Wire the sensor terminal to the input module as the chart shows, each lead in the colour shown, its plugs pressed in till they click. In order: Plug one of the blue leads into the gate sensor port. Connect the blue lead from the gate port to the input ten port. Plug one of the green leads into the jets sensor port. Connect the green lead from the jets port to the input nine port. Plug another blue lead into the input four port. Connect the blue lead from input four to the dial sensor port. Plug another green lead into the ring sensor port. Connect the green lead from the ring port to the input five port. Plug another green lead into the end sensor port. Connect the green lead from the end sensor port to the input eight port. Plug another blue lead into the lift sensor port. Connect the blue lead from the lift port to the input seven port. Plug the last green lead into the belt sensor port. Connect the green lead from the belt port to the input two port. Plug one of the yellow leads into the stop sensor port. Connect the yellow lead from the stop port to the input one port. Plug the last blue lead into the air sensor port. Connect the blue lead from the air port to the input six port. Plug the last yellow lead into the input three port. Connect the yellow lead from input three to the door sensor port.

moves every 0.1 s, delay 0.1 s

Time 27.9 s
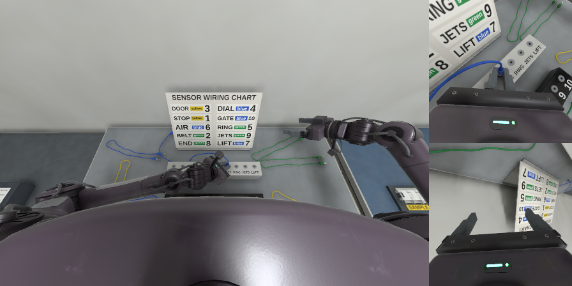C560 R584626345446560558421486441110e622580229 L514654310555570546564500423012e397603262 E500560

hold
hold
hold
hold
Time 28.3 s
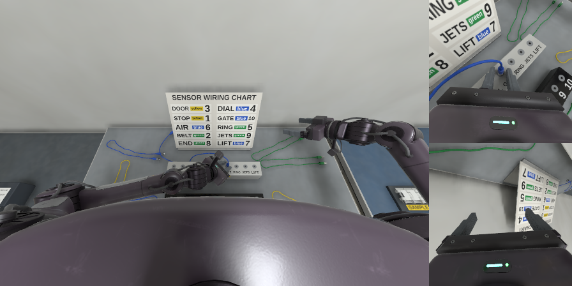C560 R584626345446560558421486441110e622580229 L514655310555570545564500423028e397603262 E500560

L498497498
L493486493
L484475488499499500500
L472471491498497499500
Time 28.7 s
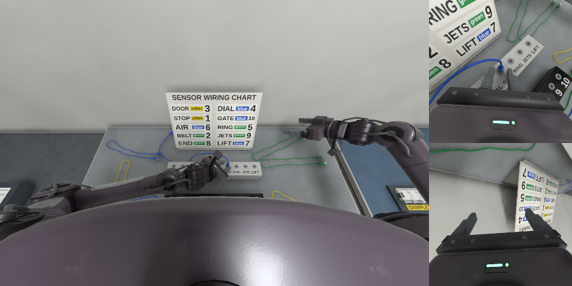C560 R584626345446560558421485441110e622580229 L512650308555570545564500423028e395602262 E500560

L462473499496494497500
L455480507491490494500
L451486513487485491500
L453490516486482489500
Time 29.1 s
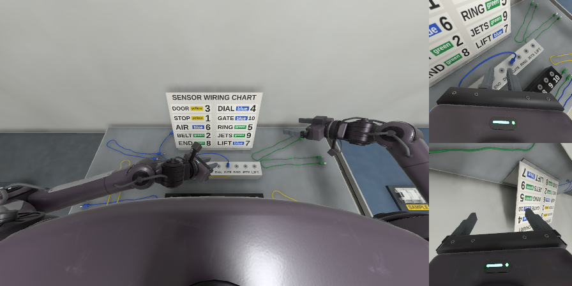C560 R584626345446560558421486441110e622580229 L495640309554571545573488432028e383590258 E500560

L457493516486482489500
L460495516485481490500
L462497516485481490500
L465498516486481490500
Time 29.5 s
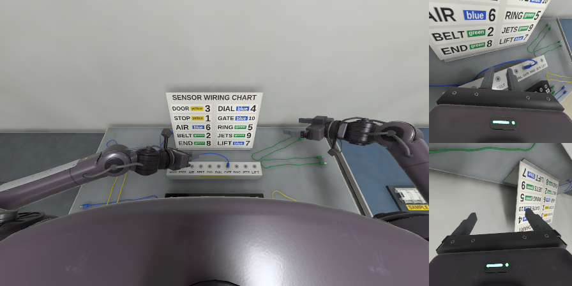C560 R585626345446560558421486441110e623580229 L477637317552573544584463461028e373574252 E500560

L468499516486481490500
L470499516486481490500
L471500516486480490500
L473500516486480490500
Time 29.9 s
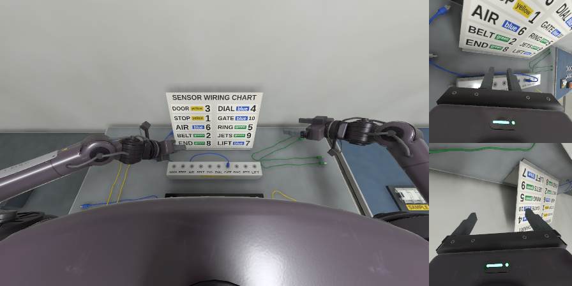C560 R585626345446560558421486441110e623580229 L463637324551574543583445496028e370565249 E500560

L475501516486481490500
L477502516486481490500
L478501517486480490500
L479502516486480490500
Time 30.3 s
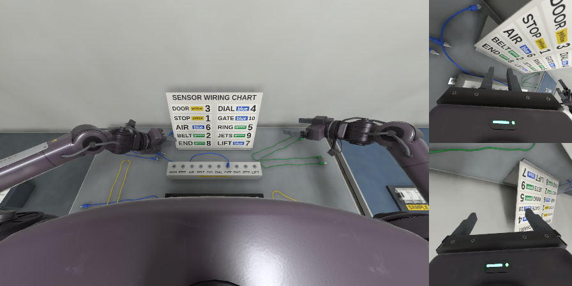C560 R585626345446560558421486441110e623580229 L452638332550576541569436533028e370562249 E500560

L481503516487480491500
L482503516487480491500
L483504516486480491500
L485504516487480491500
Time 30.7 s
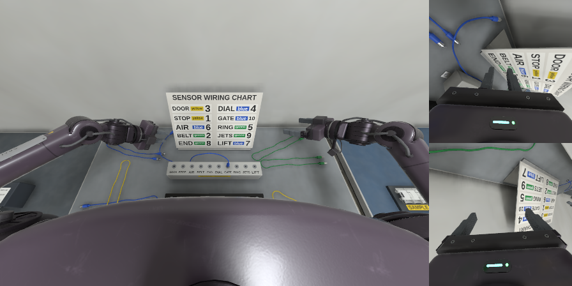C560 R585626345446560558421486441110e623580229 L443640341549578540541439568028e371565251 E500560

L486504516487480491500
L488505516487480491500
L489506517487480491500
L490506517487480491500
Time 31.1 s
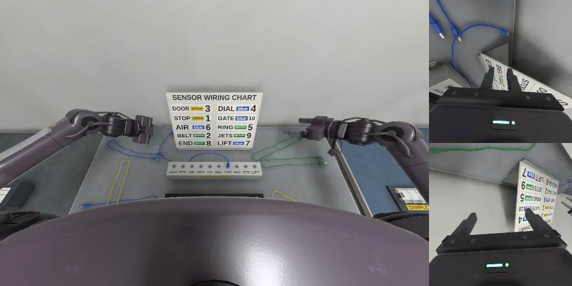C560 R585626345446560558421486441110e623580229 L438642348547579539513450586028e372569254 E500560

L492507516487479491500
L493508517487479491500
L495510517488479492500
L497511517488480492500
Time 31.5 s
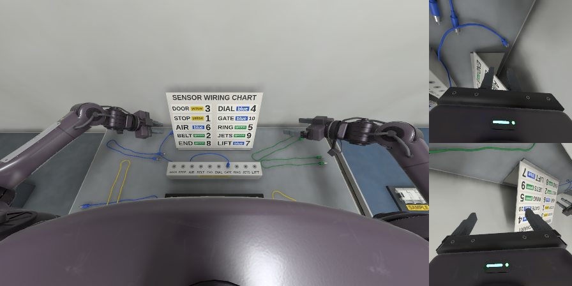C560 R585626345446560558421486441110e623580229 L434645356546580538478469592028e376576259 E500560

L499513517487480491500
L501517518487479491500
L503521518488480493500
L504527514492485495500
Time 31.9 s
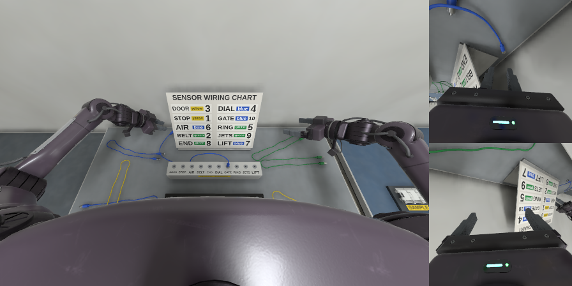C560 R585626345446560558421486441110e623580229 L435654365545582536444495582028e385585268 E500560

L504529510495491497500
L503519504498495498500
hold
hold
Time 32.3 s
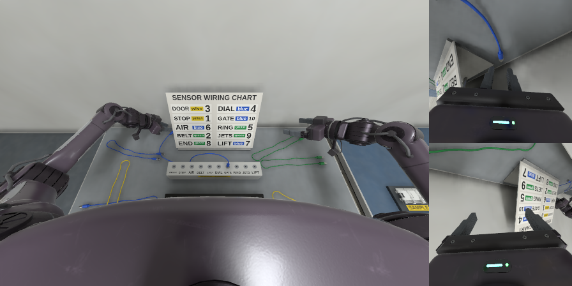C560 R585626344446560558421486441110e622580228 L436662368545582536436501577028e389589271 E500560

hold
L503511502500504501500
L506523504500506501500
L505524503500504500500
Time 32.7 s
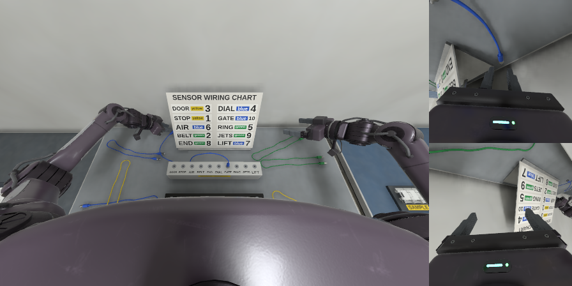C560 R585626345446560558421486441110e623580229 L438667369546582534440500580028e393590275 E500560

L501519501
L500513498
L499508497
L499505498
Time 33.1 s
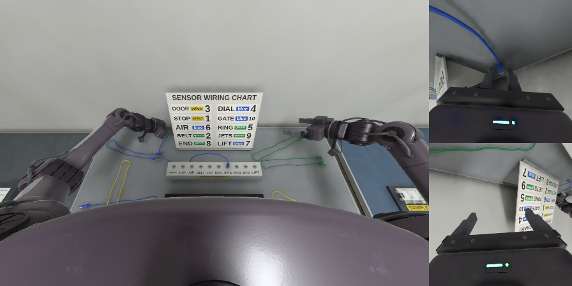C560 R585626344446560558421486441110e622580228 L438674369546582534441500581028e395592275 E500560

L499503499
hold
hold
L500500499500500500472
hold
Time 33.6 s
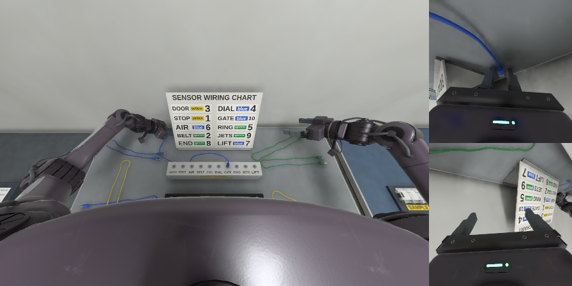C560 R584626345446560558421486441110e622580229 L438675369546582534441500581028e395592276 E500560

hold
L500500499
L500500499
hold
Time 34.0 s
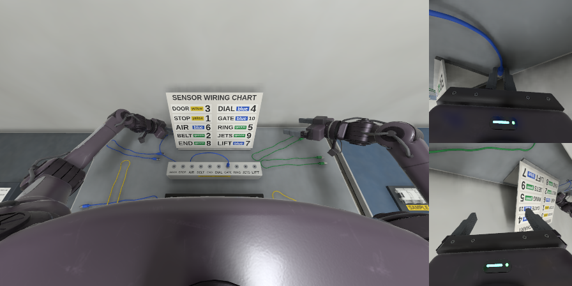C560 R585626345446560558421486441110e623580229 L438675369546582534441500581013e396592276 E500560

hold
hold
L500487499
L500473499
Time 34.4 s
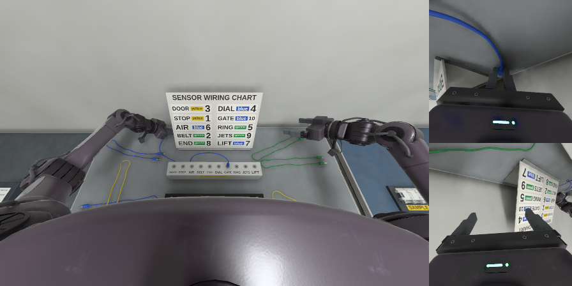C560 R585626345446560558421486441110e623580229 L438674369546582534441500581013e395592275 E500560

L499461499e487485499
L500454499
L499451499
L500452499
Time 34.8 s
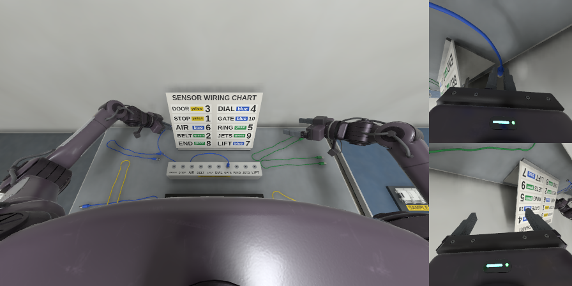C560 R585626344446560558421486441110e623580229 L438659369546582534441500580013e390587274 E500560

L500456499
L500463499
L500478499
hold
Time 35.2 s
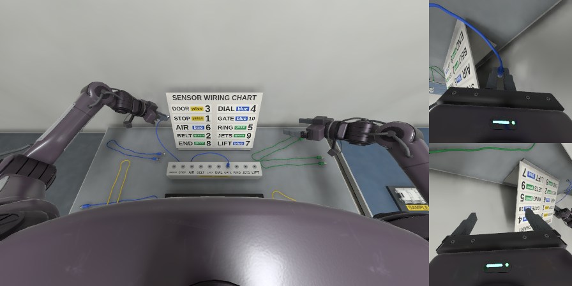C560 R585626345446560558421486441110e622580229 L438639369546582534441500580013e386581274 E500560

L500499499
hold
B499500501
B493497509
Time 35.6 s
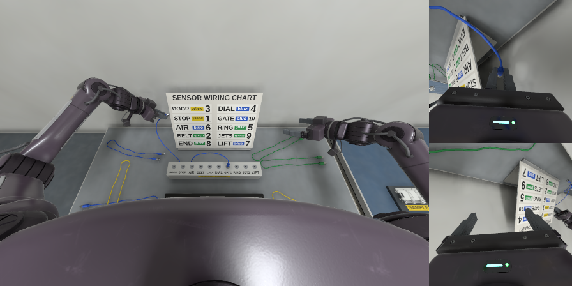C560 R585626345446560558421486441110e623580229 L438639369546582534441500581013e386581274 E500560

B481491524
B468484541
B458479554
B452476561
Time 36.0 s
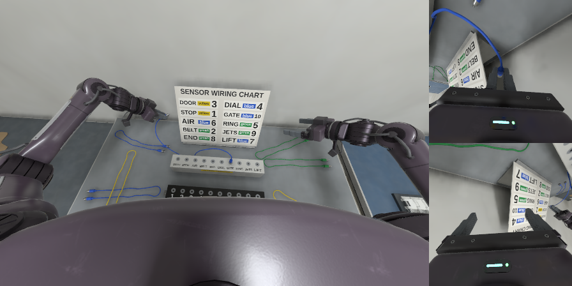C561 R585626343446561558421486441110e623580226 L438639368546582534441500581013e386581271 E500560

B450475564
B453476562
B459479554
B469484542
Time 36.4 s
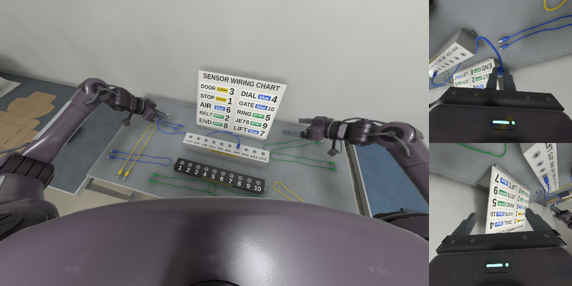C560 R585626345446560559421486441110e623580231 L438638370546582534441500581013e386581276 E500560

B480491527
hold
hold
hold
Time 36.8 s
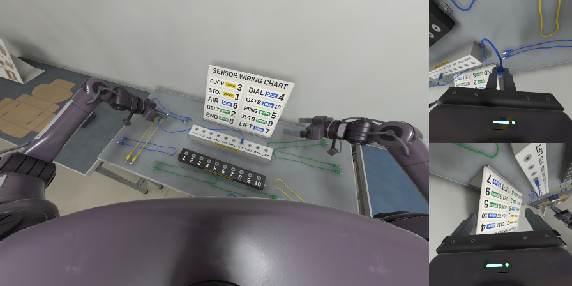C560 R584626345446560558421486441110e622580230 L438639370546582534441500581013e386581276 E500560

hold
hold
hold
hold
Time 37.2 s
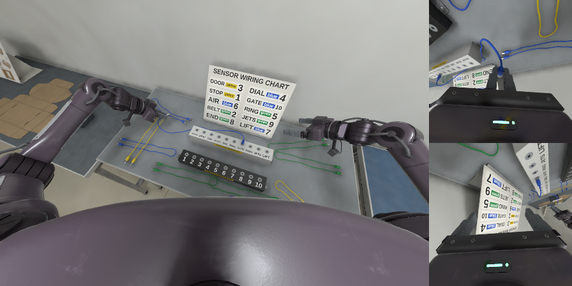C560 R584626344446560558421486441110e622580228 L438639369546582534441500581013e386581274 E500560

hold
hold
hold
hold
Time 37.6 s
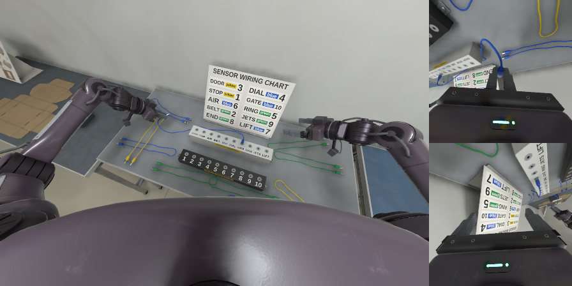C560 R585626345446560558421486441110e623580229 L438639369546582534441500581013e386581274 E500560

hold
L506486493502502501500
L515475489503506502500
L524475484507513503500
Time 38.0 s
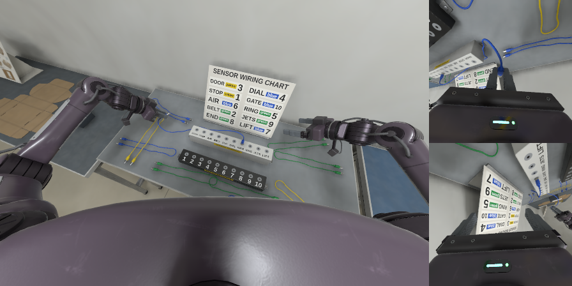C560 R585626344446560558421486441110e623580228 L440635368546582534443498582013e385580274 E500560

L530480480510519504500
L532486478512521505500
L532489479513522506500
L530492479513522506500
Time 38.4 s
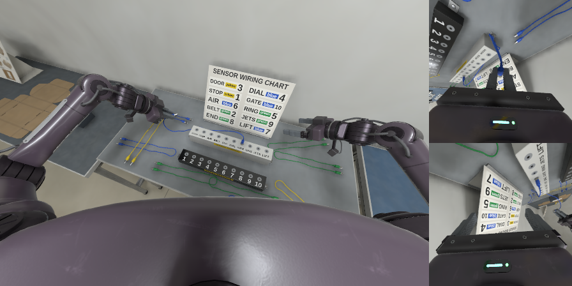C560 R585626345446560558421486441110e622580229 L453627359550580533469481593013e383579272 E500560

L529493480513521505500
L529495480514521505500
L529496481514521505500
L529496481514521505500
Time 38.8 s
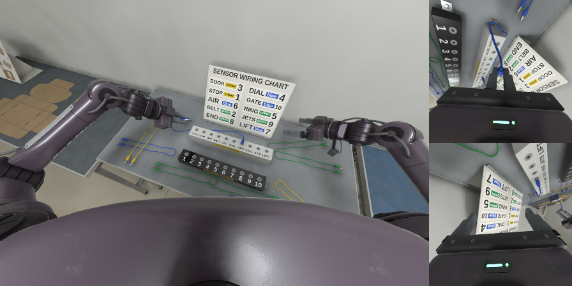C560 R585626345446560558421486441110e622580229 L468624350554577533507457590013e383580271 E500560

L529497481515521505500
L528498481515520505500
L528498481515520505500
L528499481515520505500
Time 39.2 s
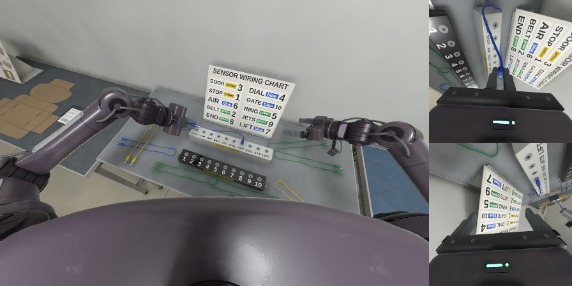C560 R584626345446560558421486441110e622580229 L480624343558575532533442574013e384581271 E500560

L528500481515520505500
L527500481516520505500
L527500481516519505500
L527501480516519505500
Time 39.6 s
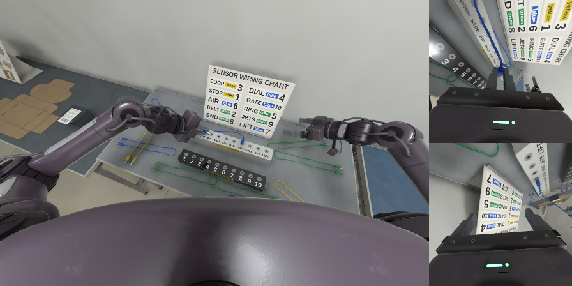C560 R584626345446560558421486441110e622580229 L492624335562572532558431544013e386583273 E500560

L527502481517519505500
L527503482517519505500
L528503481517519505500
L527503481517518505500
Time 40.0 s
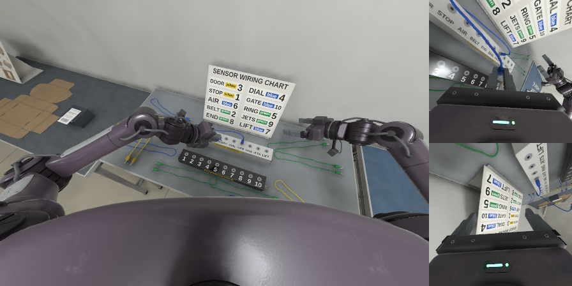C560 R584626345446560558421486441110e622580229 L507625326566569531572430502013e392588276 E500560

L527504481517518504500
L527505481517519504500
L527506481518518505500
L527507481519517505500
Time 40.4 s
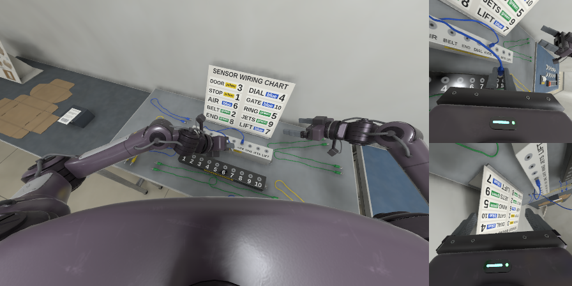C560 R584626345446560558421486441110e622580229 L518627319569566530572439468013e396591278 E500560

L527509481519518504500
L527510481519518504500
L528510480519517504500
L528512480519517505500
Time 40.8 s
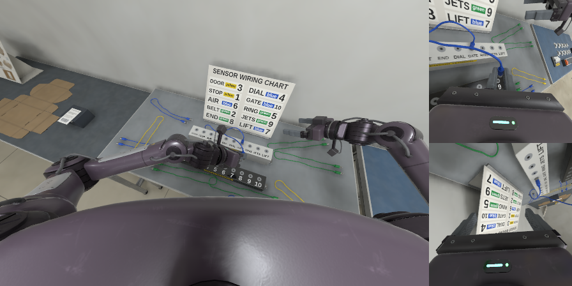C560 R584626345446560558421486441110e622580229 L531632311573562529563458435013e402596280 E500560

L528515480519517505500
L529519481520516504500e522506509
L529524480519516503500
L526530482516514503500
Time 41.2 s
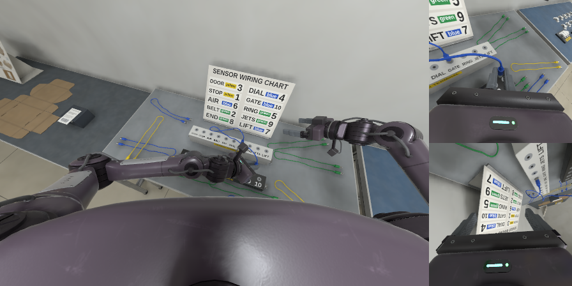C560 R584627345446560558421486441110e622580229 L546642302576559528542488410013e414600284 E500560

L521534485512510502500
L512531490507505501500
L504525494
L500514497501501500500
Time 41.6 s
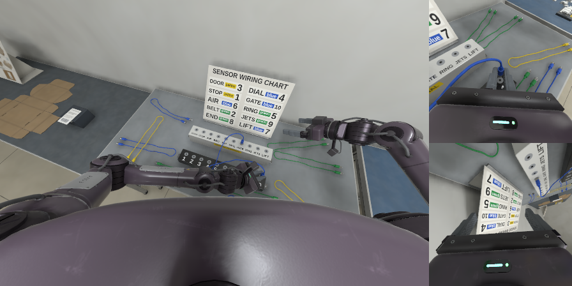C560 R584627345446560558421486441110e622580229 L552654297577557528534500406013e420603284 E500560

hold
L499500499500500500500
hold
hold
L499503498
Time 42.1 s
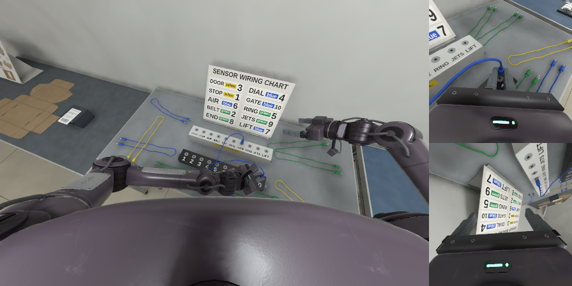C560 R584627345446560558421486441110e622580229 L552657297577557528534500406013e421604283 E500560

L499507498
L499507498
L499505499
L499506499
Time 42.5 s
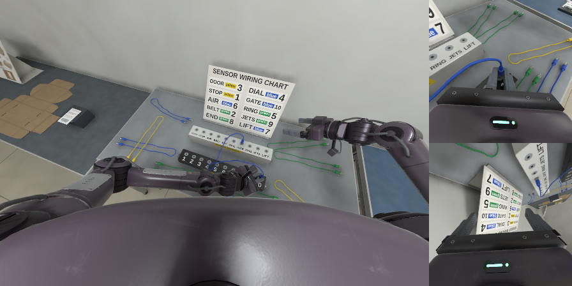C560 R584627345446560558421486441110e622580229 L552659297577557527533500406013e422605283 E500560

L499507499
L497508498
L497510498
L496512498
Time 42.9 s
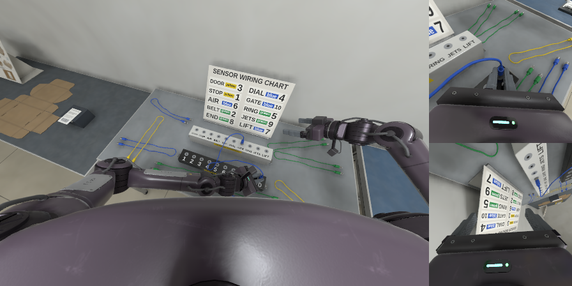C560 R584627345446560558421486441110e622580229 L552661297578556528534500406013e422606282 E500560

L496513497
L495514497499500503500
hold
L497506498
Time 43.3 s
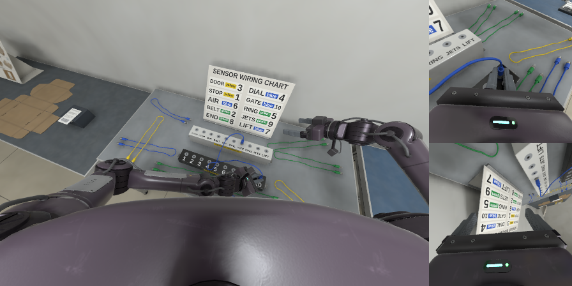C560 R584627345446560558421486441110e622580229 L552662297579555528534500406013e422606282 E500560

L498501498
L498500498
hold
hold
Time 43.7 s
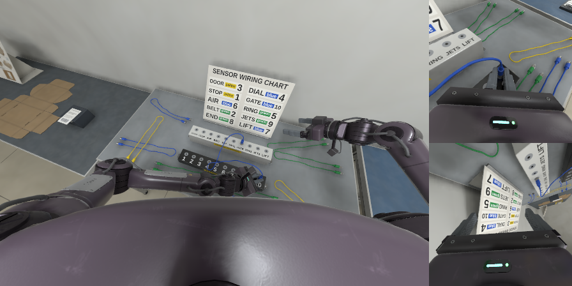C560 R584627345446560558421486441110e622580229 L552662297577557528534500406013e422606282 E500560

L498500498500500501516
hold
hold
hold
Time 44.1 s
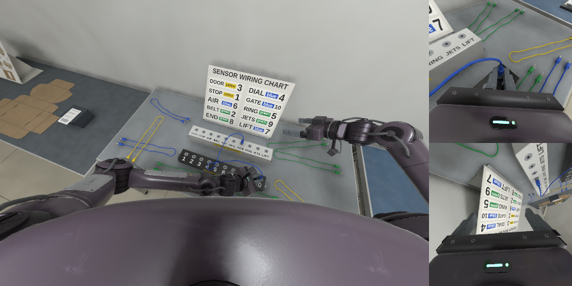C560 R584627345446560558421486441110e622580229 L552662297577557528534500406017e422606282 E500560

hold
hold
R501499499499501500460 L497498499
R511496499495506499460 L488488496
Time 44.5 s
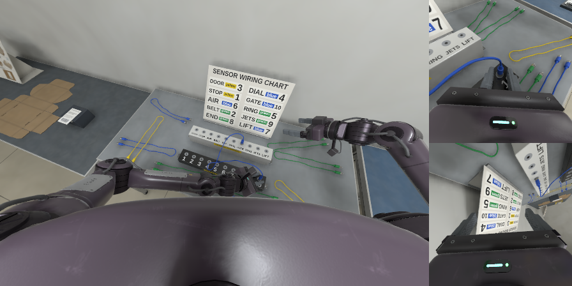C560 R584627345446560558421485441110e622580229 L552662297577558528534500406029e422606282 E500560

R521494500491512498460 L478477494
R525498499488516497500 L472470500498499499500
R527504499487520497500 L468468511496497499500
R527508501487522497460 L465470522493495498500
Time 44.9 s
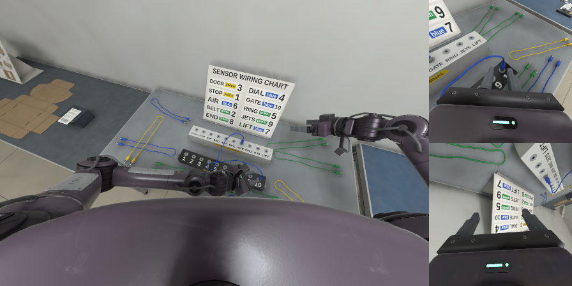C560 R596626345462572558409480465083e623577230 L540650298577558528536497407029e409599283 E500560

R527509501488522497460 L463473527489493497500
R526510500489522496460 L461475529487491497500
R525510499490523496460 L459477529486490497500
R526510499492524496460 L457479527485489497500
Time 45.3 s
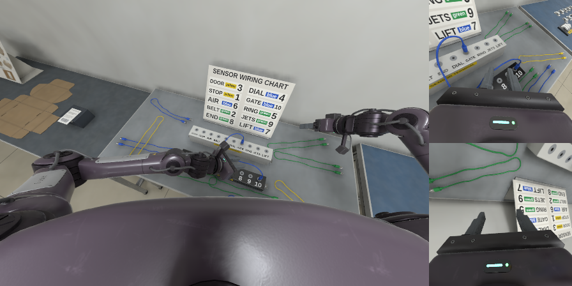C560 R606631345482582554402481497064e625575233 L526640309576559527546481413029e398591281 E500560

R525511499492524496471e504491515 L455480526484488496500
R525511499493524495500 L454481526484487496500
R525511500495524495500 L453483524483487497500
R525512500496524495500 L452484522483487497500
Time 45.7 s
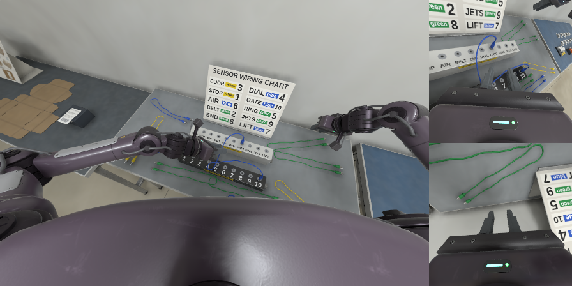C560 R620637346510588546409490540028e626572241 L503630322574562526560456433029e383576274 E500560

R525513499497525494500 L451485521483486496500
R524513499498525493500 L450486519483486496500
R524513499499524493500 L449487516483486496500
R524513500501524492500 L448487514483485496500
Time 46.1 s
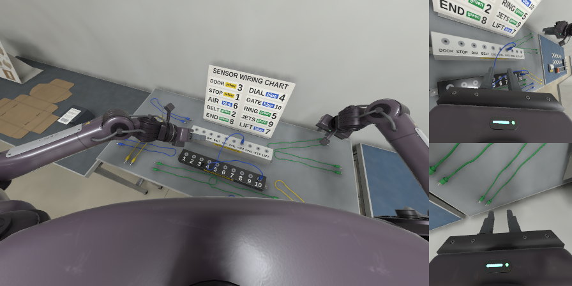C560 R631643346533588534430499571028e622580248 L481624331572565525569438462029e375566265 E500560

R525514499502524491500 L448489512482485497500
R525516500503524491500 L447490510482485497500
R526518500503523491500 L446491508483485497500
R526519500504523490500 L446492505484485497500
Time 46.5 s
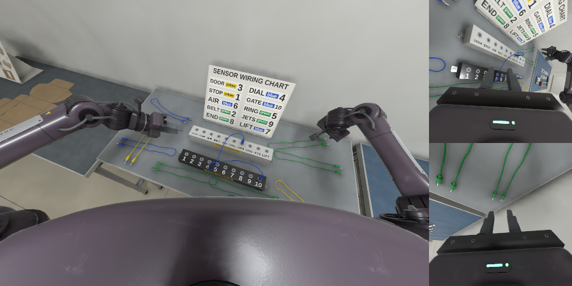C560 R642649347552582523456503590028e618586253 L461620336570568523571430492029e371560258 E500560

R526520500505522489500 L446492503484485497500
R523523499505518491500 L445493500484485497500
R519523499505512493500 L446494498485485497500
R512515499503506495500 L446496494485485497500
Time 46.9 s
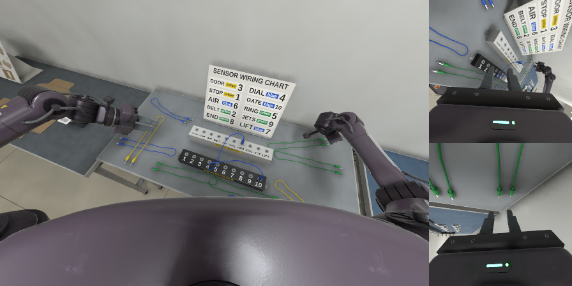C560 R653659347568573509486502599028e614590259 L437617337568570523565429526029e369553250 E500560

L447497492486486498500
L451498490489489498500
L459499489492492499500
L477500493496496500500
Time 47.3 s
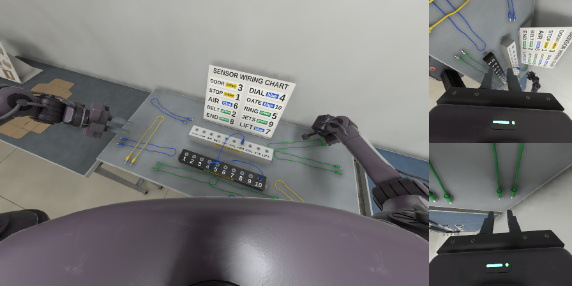C560 R655661347571570508489500599028e613590261 L414616334566572522555434552029e368548244 E500560

L494500497
L501500499
hold
L500499499500500500500
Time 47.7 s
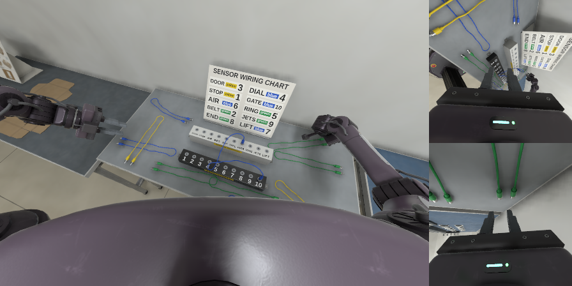C560 R655662347571570508489500599028e613590261 L410616333565573522554435554029e368548242 E500560

L500499498
R499505498501501500496
R499518499501503501500
R499524499500503501500
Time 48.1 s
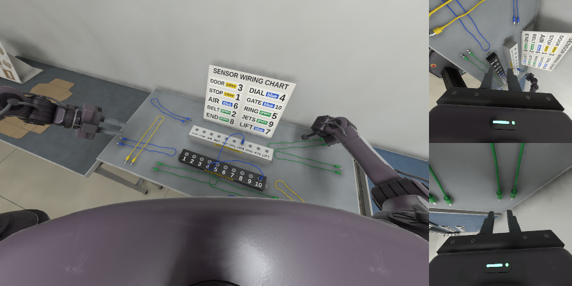C560 R655665347570571507491500600028e612591262 L410616333565572522554435554029e368548243 E500560

R500522500
R500516499
R500510498
R500506498
